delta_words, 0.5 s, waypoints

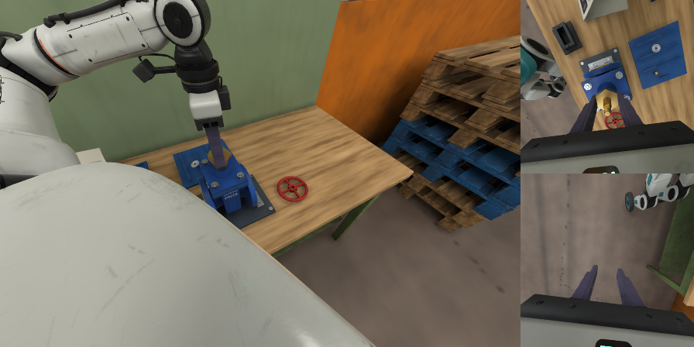R 650 198 -219, 0 100 0, -44 0 90, 45. L -104 295 322, 0 100 0, -27 0 96, 45. Base. Head 40 49. Camera 1325, 0 75 66, 100 0 0

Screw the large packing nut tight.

R right 0 L left 1 away 1 cw 62 close 10
